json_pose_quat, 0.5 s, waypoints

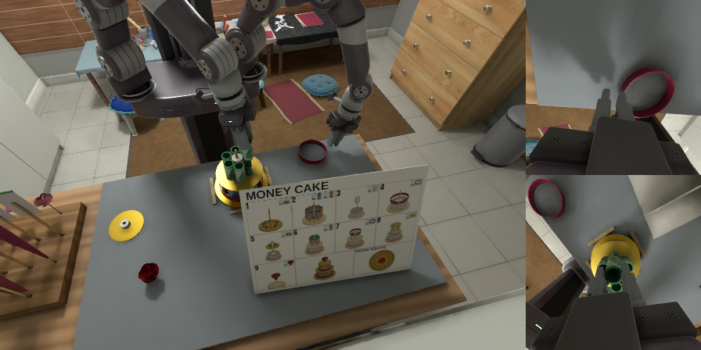R 395 116 240, 7 16 -98, 92 -38 0, 26. L 304 438 56, 1 -19 -98, 4 -98 19, 13. Base. Camera 868 65 725, -58 11 -81, 23 97 -3
{"right": {"position": [0.395, 0.116, 0.240], "rotation": [0.047, -0.828, -0.553, -0.074], "gripper": 0.026}, "left": {"position": [0.304, 0.438, 0.056], "rotation": [0.095, 0.995, 0.023, 0.005], "gripper": 0.013}, "base": [0.000, 0.000, 0.000]}

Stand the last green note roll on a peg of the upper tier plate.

{"right": {"position": [0.395, 0.114, 0.205], "rotation": [0.046, -0.831, -0.550, -0.073], "gripper": 0.025}}
